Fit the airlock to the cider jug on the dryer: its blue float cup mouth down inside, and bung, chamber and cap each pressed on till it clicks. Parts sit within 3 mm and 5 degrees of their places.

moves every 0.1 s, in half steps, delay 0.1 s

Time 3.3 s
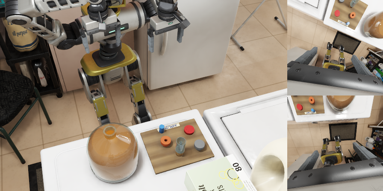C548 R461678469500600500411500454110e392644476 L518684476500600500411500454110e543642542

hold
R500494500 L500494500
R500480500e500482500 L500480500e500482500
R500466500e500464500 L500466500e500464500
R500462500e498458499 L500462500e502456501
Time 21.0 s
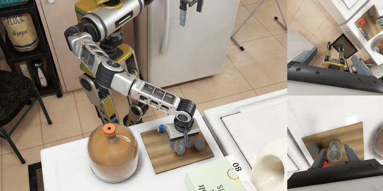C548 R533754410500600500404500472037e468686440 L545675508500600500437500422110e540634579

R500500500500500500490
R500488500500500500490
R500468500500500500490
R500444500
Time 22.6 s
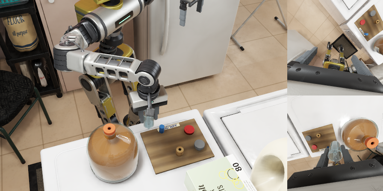C548 R497703406500600500404500472037e431661436 L545675508500600500437500422110e540634579

R408448490
R411456489
R421466490
R437480492e458502507
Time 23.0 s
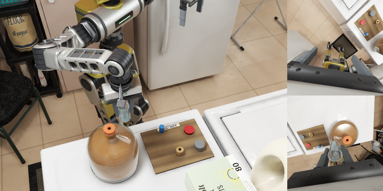C548 R477693404501600500404501472037e417662437 L545675508500600500437500422110e540634579

R454494494
R470504498
R487508500
R496508498
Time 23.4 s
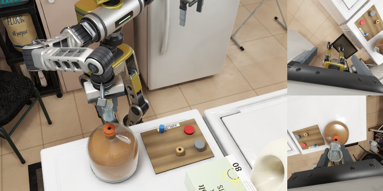C548 R468692403500600500404500472037e411663438 L545675508500600500437500422110e540634579

hold
R500502500
hold
hold
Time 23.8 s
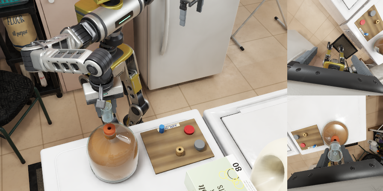C548 R468692403500600500404500472037e411664438 L545675508500600500437500422110e540634579

R501508498
R501516498
R501522498
R500524500
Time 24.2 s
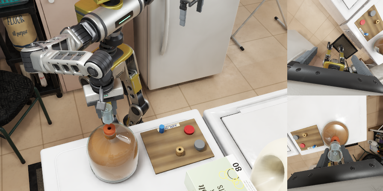C548 R468695402500600500404500472037e410665437 L545675508500600500437500422110e540634579

R500520500
R500516500
R498516499
R498516499
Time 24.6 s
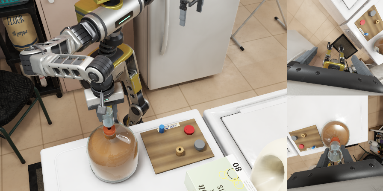C548 R468699402500600500404500472037e409667437 L545675508500600500437500422110e540634579

R500516500
R502516501
R500518500
R500518500
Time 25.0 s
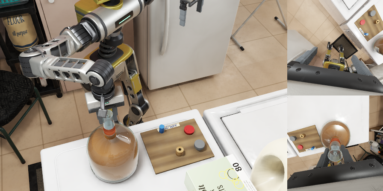C548 R468703402500600500404500472037e408669436 L545675508500600500437500422110e540634579

R500518500
R500518500
R499520497502502501500
R497520496
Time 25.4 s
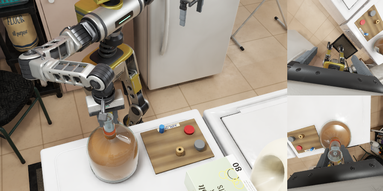C548 R468706402500600500404500472037e407670436 L545675508500600500437500422110e540634579

R497524496504500502500
hold
R497524496
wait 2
R499516497502500501515
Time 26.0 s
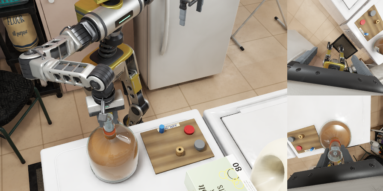C548 R468706402500600500404500472037e408670436 L545675509500600500437500422110e541634579

R499508497
R500504500500500500500
R501490503
R501488503
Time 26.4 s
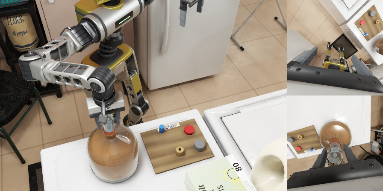C548 R468707402500600500404500472052e407671436 L545675508500600500437500422110e540634579

R500488500
R501476498e503482506
R502456501
R508436506
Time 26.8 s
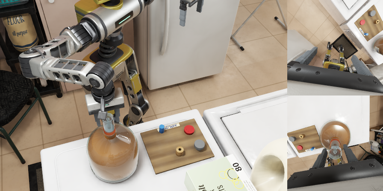C548 R468702402500600500404500472052e408669436 L545675508500600500437500422110e540634579

R518428514
R544448532
R571478551
R583508557
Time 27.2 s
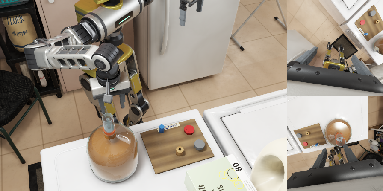C548 R477690409500600500404500472052e417661438 L545675508500600500437500422110e540634579

R582528559e542484502
R577546556e540488501
R574556552
R570564548
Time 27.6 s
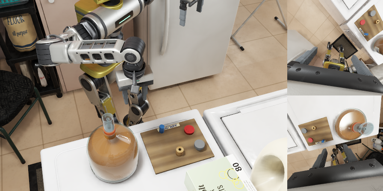C548 R495699421499600500404499472052e426658438 L545675508500600500437500422110e540634579

R564570545
R557578541
R552584539e540514496
R546590533e540516496
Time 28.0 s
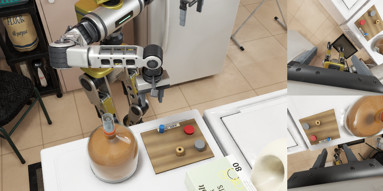C548 R506713430499600500404499472052e434660437 L545675508500600500437500422110e540634579

R540594528e539522494
R532598521
R525600517
R516592513
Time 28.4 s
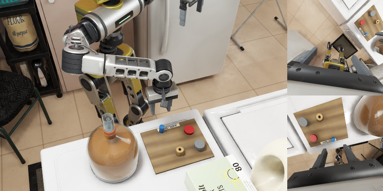C548 R515737436499600500404499472052e445667435 L545675508500600500437500422110e540634579

R510576507
R505556503
R502540501498500499500
R500524500e506504501
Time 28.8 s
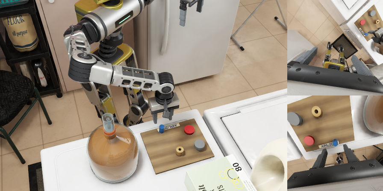C548 R516750437500600500404500472052e448673434 L545675508500600500437500422110e540634579

R500512500e504498502
R500504500
hold
R500502500
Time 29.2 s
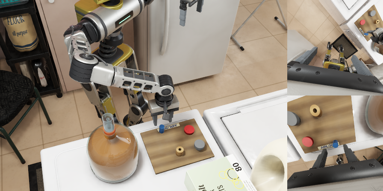C548 R516752437500600500404500472052e449673434 L545675508500600500437500422110e540634579

hold
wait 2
R500508500
R498516499e498518495
R498524499e496528491
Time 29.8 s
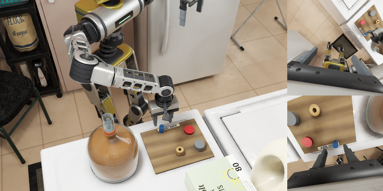C548 R516754437500600500404500472052e449674434 L545675508500600500437500422110e540634579

R500528500
R499526502
R499522502
R500514500
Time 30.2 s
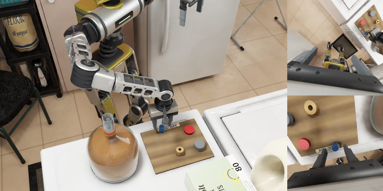C548 R516759437500600500404500472052e449678433 L545675508500600500437500422110e540634579

R500508500
hold
hold
hold
R500500500501502498466
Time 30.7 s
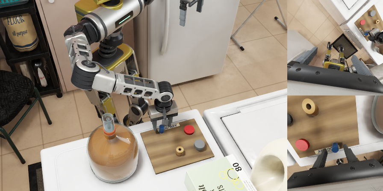C548 R516760437500600500404500472052e449679433 L545675508500600500437500422110e540634579

hold
R500500500500500500500
hold
R500490500
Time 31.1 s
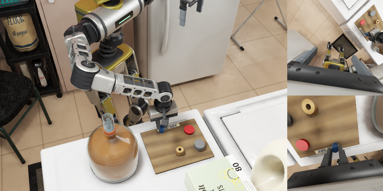C548 R516760437500600500404500473021e449679433 L545675508500600500437500422110e540634579

R498470499500500500496
R496446498
R496426495499502502500
R490414493
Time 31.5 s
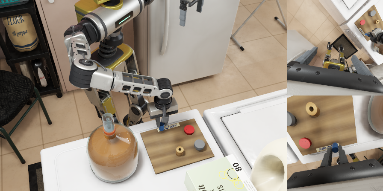C548 R516752437500600500404500473021e446675433 L545675508500600500437500422110e540634579

R485404490500502500500e471460507
R478402486e467460507
R472404481502502501500e467466507
R466406475502504501500
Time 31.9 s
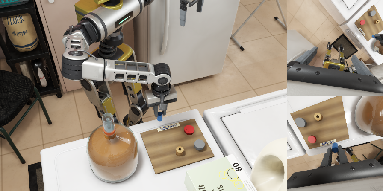C548 R512731434500600500403500474021e439666435 L545675508500600500437500422110e540634579

R461408471
R456412468499502502500
R451418465499502502500
R448422461
